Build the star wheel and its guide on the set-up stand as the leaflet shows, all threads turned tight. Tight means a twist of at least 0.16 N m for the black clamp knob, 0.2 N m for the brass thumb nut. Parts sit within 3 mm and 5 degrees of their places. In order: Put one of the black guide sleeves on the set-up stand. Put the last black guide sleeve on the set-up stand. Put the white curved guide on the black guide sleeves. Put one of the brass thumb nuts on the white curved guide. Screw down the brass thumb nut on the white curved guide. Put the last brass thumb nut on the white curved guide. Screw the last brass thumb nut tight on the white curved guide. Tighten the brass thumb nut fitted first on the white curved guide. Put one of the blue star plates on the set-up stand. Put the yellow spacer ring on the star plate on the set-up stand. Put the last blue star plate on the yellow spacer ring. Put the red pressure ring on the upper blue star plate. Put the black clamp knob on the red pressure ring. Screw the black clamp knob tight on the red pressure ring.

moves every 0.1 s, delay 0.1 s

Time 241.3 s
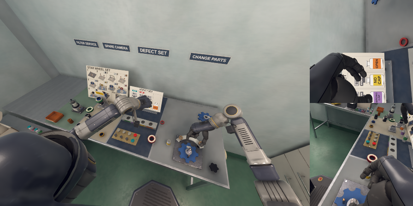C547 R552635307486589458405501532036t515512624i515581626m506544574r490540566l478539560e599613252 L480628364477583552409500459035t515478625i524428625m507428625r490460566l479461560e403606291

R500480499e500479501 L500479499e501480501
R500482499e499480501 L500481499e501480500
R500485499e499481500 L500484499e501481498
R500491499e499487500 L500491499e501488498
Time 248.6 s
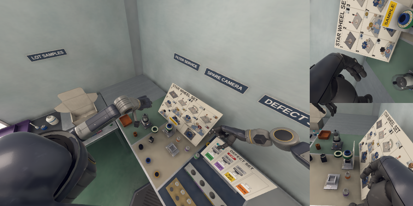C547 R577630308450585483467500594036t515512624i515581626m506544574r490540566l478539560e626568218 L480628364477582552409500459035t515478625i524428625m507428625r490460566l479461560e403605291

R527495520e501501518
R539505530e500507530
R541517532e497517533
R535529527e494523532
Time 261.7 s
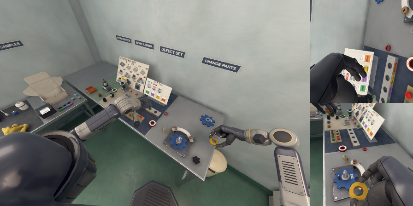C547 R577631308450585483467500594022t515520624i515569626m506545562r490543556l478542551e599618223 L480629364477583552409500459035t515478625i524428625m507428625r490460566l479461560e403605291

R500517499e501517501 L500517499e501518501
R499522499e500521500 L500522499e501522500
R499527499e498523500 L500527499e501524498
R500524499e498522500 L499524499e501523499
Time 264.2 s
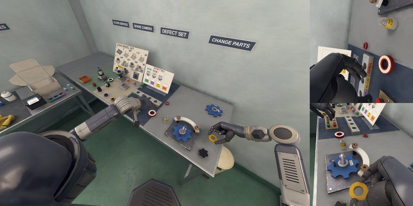C547 R573625312450585485471500596022t515520624i515569626m506545562r490543556l478542551e600617226 L480629364477582552409500459035t515478625i524428625m507428625r490460566l479461560e403605291

R457495532500510500500t501512498i502488497e498499524
R458498531501510500500t501514497i502486496e498498525
R463501528501509500500t501517497i502484496
R475508519501507500500t502519496i503482495
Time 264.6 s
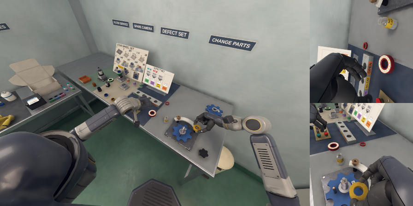C547 R555623326448585491485501599022t515520624i515569626m506545562r490543556l478542551e600616236 L481629364477582552409500459035t515478625i524428625m507428625r490460566l479461560e403605291

R488514508t502521495i503480495
R497510501t502519496i503482495
R500503499t501512498i501489498
Rt501510498
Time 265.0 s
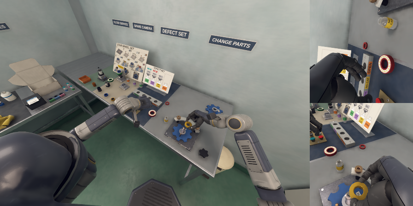C547 R548627331448585495491500600021t515521624i515569626m506545562r490543556l478542551e597618240 L481629364477583552409500459035t515478625i524428625m507428625r490460566l479461560e403605291

hold
hold
hold
R501500498
hold
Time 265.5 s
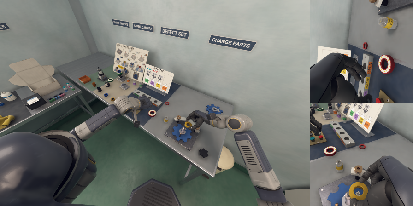C547 R548627331448585495491500600022t515520624i514569626m506545562r490543556l478542551e597618240 L481629364477582552409500459035t515478625i524428625m507428625r490460566l479461560e403605291

hold
hold
R493500497
R486500495501500500500
R486500495
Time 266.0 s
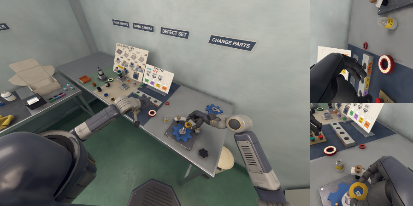C547 R547628331448585495491500600022t515520624i514569626m506545562r490543556l478542551e596619239 L480629364477582552409500459035t515478625i524428625m507428625r490460566l479461560e403605291

R490500496
R495503498
R498507499
R500510499
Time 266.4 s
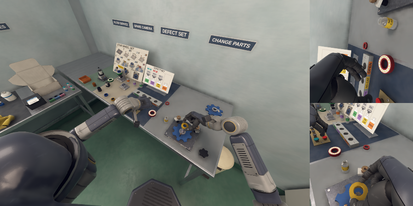C547 R543628330448585496491499600022t515520624i514569626m506545562r490543556l478542551e594620239 L481629364477582552409500459035t515478625i524428625m507428625r490460566l479461560e403605291

R501510499
R501510498
R500511498
R500516499e494504493
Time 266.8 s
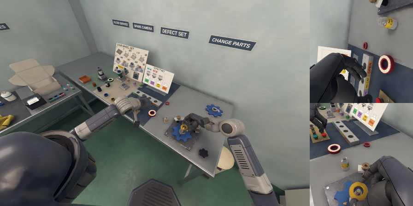C547 R543633330448585496491499600022t515520624i514569626m506545562r490543556l478542551e592622237 L481629364477583552409500459035t515478625i524428625m507428625r490460566l479461560e403605291

R500520499e493504492
R500519499e493505492
R500515499e494504495
R500508499e497503497
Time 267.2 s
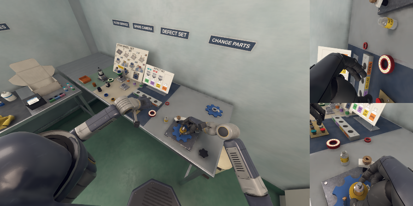C547 R543641330448585496491499600022t515520624i514569626m506545562r490543556l478542551e589624234 L481629364477582552409500459035t515478625i524428625m507428625r490460566l479461560e403606291

Rt500508499i502492498e500501499
Rt500503500i501497500
R500499499500500500500t500499500i500501500
Rt500498500i499502500
Rt500497500i500503500
Rt500496500i500504500
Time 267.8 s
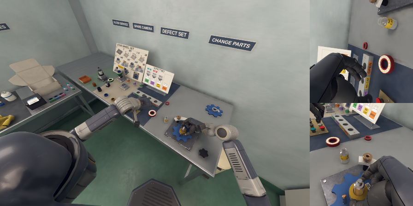C547 R543643330448585496491499600025t516518624i514571626m506545562r490543556l478542551e588625233 L481629364477583552409500459035t515478625i524428625m507428625r490460566l479461560e403605291

Rt499491500i500512499m500499505r500498503l501498504
Rt499494500i500510499m500498507l500499503
Rt500498500m500498508r500498507l501498506
Ri500501500m500500506r500500504l500500503
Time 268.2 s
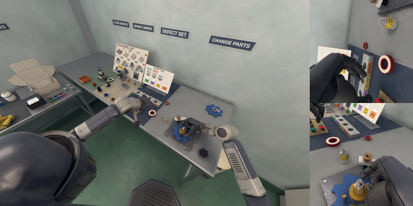C547 R543643330448585496491499600037t515511624i515582625m507543568r490541559l478540554e588625233 L481629364477582552409500459035t515478625i524428625m507428625r490460566l479461560e403605291

Rm500501505r500500503l500500503
Rr500500502l500500502
Rr500500502
Rr500500502
Rr500500502l501500501
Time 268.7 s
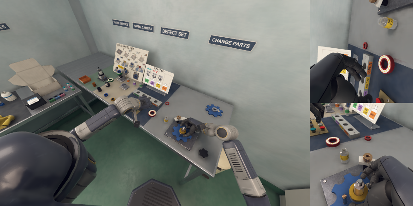C547 R543643330448585496491499600036t515512624i515582625m506544574r490541564l478540558e588625233 L481629364477582552409500459035t515478625i524428625m507428625r490460566l479461560e403605291

R500498499
R500489499r500499501
R502478500501500500500l500499501
R510467507504501498500
R520462516508501495500
